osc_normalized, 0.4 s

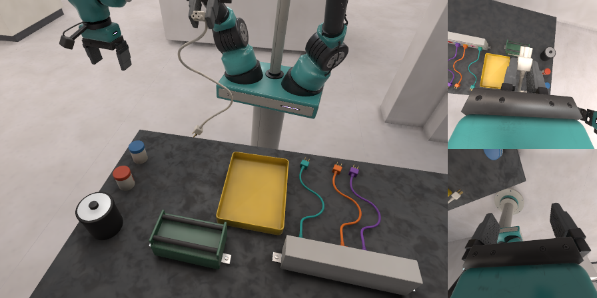R 616 -358 299, 0 0 -100, 0 -100 0, 94. L 680 -22 481, 79 13 -60, 17 -99 0, 21. Camera 1175 223 683, -64 -27 -72, -37 93 -2

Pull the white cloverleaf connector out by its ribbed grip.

[0.000, 0.000, 0.000, 0.000, 0.000, 0.000, -1.00, 0.122, 0.529, 0.183, 0.033, -0.141, 0.053, 0.99]
